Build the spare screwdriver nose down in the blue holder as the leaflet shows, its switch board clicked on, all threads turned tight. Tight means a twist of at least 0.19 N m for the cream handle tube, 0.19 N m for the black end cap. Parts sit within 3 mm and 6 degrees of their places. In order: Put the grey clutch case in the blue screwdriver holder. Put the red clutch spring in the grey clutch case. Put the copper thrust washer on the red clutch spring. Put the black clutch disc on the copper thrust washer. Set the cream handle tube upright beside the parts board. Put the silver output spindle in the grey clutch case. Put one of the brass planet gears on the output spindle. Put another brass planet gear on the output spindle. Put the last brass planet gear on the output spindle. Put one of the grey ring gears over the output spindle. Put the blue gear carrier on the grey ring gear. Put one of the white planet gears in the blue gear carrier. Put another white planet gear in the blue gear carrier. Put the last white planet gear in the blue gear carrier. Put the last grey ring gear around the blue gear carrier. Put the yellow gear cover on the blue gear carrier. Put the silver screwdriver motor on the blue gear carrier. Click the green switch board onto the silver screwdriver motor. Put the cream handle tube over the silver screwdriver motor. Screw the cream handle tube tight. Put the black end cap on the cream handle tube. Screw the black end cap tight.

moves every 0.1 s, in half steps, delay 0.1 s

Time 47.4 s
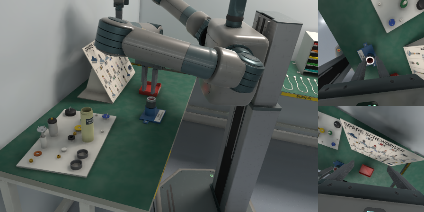C529 R460594606500600500493500600128e510553668 L499637533501600501413500549035e477555452

L401468408502504499500
L395478406502504499503
L395486406502504499500
L395486406502504499500e529514408
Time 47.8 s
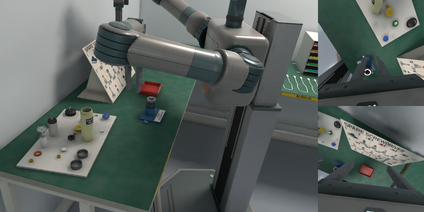C529 R460594606500600500493500600128e510553668 L482633518502600502414500551038e481557431

L395486406
L395486404500504500500
L395486404500504500500
L395488404502504499500
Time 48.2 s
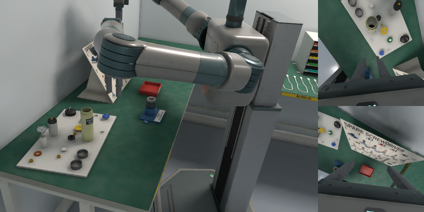C529 R460594606500600500493500600128e510553668 L463630502503600503415501553038e486559418

L393486405
L393486405503504501500e515512468
L393486405e511506477
L395486406501504502500
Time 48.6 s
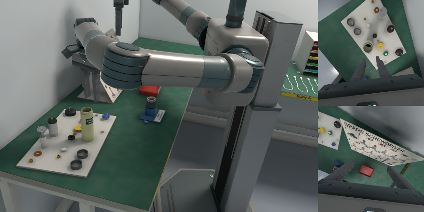C529 R460594606500600500493500600128e511553668 L445628486504600505416501555038e489561411

L395486406500504500500
L395486406500504500500
L394490407500504500500
L394496408501504502500
